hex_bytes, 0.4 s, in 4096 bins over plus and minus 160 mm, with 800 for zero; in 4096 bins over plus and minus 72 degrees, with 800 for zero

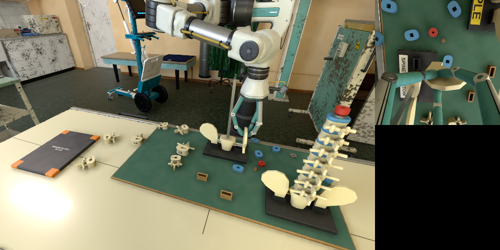R 211 366 544, 2 100 0, -72 1 -70, 4, tips 0 -6 199, 5 2 199, -13 7 199. Base. Camera 1253, 0 52 86, 100 1 0

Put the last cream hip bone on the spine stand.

7A96C88407F478E4B7FFF800800800800800800800800800800800800
